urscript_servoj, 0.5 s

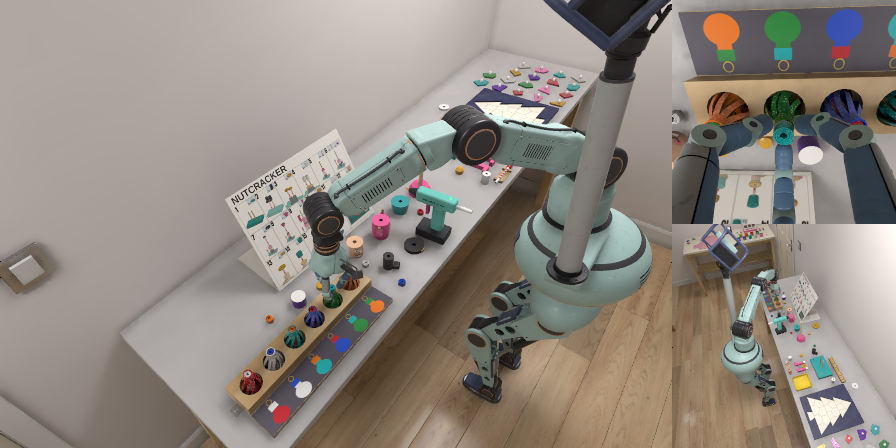R joints -58 57 54 -7 66 1, 344 566 100, 0 0 -100, 52 86 0, 24, tips 0 -20 147, 17 10 147, -17 10 146. Torso joints 282. Base. Camera -135 1031 970, 49 -52 -70, -76 -65 -6
servoj([-1.0057, 0.9882, 0.9379, -0.1181, 1.1501, 0.0215])
rq_move(212)
set_thumb([0.000, -0.020, 0.147])
set_index([0.017, 0.010, 0.147])
set_middle([-0.017, 0.010, 0.146])
set_torso([0.282])
set_base([0.000, 0.000, 0.0000])

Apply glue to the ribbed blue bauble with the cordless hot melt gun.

servoj([-1.0023, 0.9349, 0.9701, -0.1003, 1.1542, 0.0131])
rq_move(165)
set_thumb([0.000, -0.038, 0.147])
set_index([0.032, 0.019, 0.147])
set_middle([-0.032, 0.018, 0.146])
